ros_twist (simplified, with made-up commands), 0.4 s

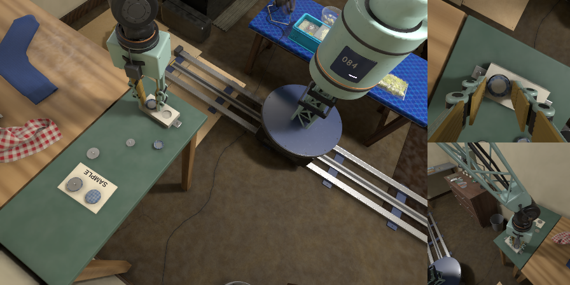R 722 -469 47, 0 0 -100, -32 95 0, 45. Camera 1026 -123 712, -41 -15 -90, -56 82 11

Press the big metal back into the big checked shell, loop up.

twist: {linear: {x: 0.067, y: -0.011, z: 0.087}, angular: {x: 0.00, y: -0.01, z: 0.55}}
gripper: {position: 0.030}
